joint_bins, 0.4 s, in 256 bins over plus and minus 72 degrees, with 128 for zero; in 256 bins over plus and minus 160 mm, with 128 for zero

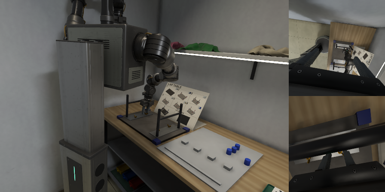R joints 68 -4 -103 55 -58 -10 -102, 540 33 44, 6 16 -98, 94 -35 0, 36. L joints 159 21 -134 97 -78 60 30, 450 261 643, 0 0 -100, 90 -44 0, 110. Torso joints 877. Base. Camera -601 -594 573, 83 47 -29, 51 -86 6

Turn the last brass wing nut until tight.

126 132 129 144 126 119 137 84 128 129 128 128 128 128 128 255 128 128 128 128
